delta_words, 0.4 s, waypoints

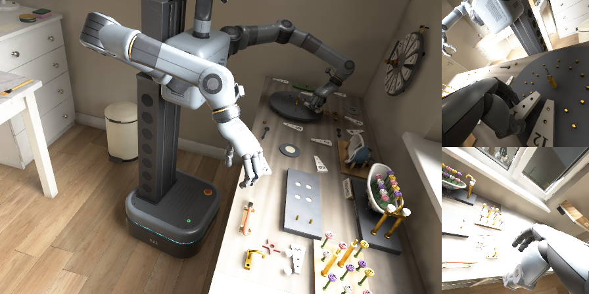R 120 495 573, 0 100 -1, 72 0 -69, 57, tips 17 10 123, 27 83 125, 6 84 125, -16 84 121. L 586 703 1360, 0 100 -1, 82 0 58, 31, tips 17 -22 124, 26 -69 124, 6 -70 124, -14 -43 56. Base. Camera 1530, 9 60 80, 99 -15 0

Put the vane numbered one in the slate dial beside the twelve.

R right 0 open 1t501501500i500500500m500500500r500500500 L down 14 away 2 ccw 2 close 15t502481496i499508498m500510497r500501500 B500500500
